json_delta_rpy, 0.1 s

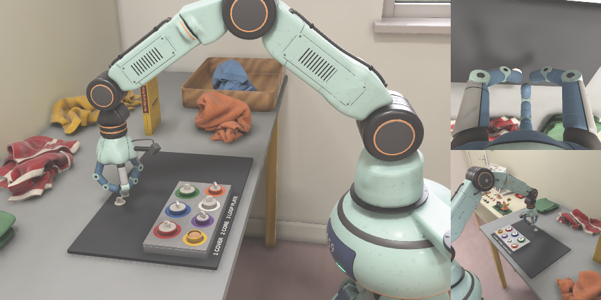R 541 -167 58, 0 1 -100, 76 65 0, 14, tips 0 -15 132, 13 7 133, -13 8 133. Base. Camera 484 840 633, -17 -88 -44, -98 20 -3

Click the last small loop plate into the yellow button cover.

{"arm": {"position": {"x": 3.6, "y": -6.4, "z": -7.6}, "rotation": {"roll": 0.0, "pitch": 0.0, "yaw": 2.3}}}
